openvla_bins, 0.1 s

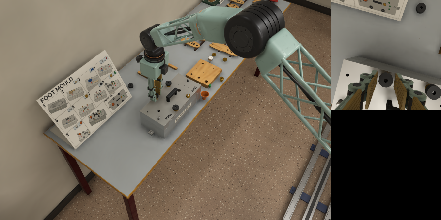R -48 -81 1383, -1 62 79, 48 -69 54, 39. Base. Camera 1187, 1 -62 -79

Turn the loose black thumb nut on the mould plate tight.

128 128 128 128 109 104 57 128 128 128
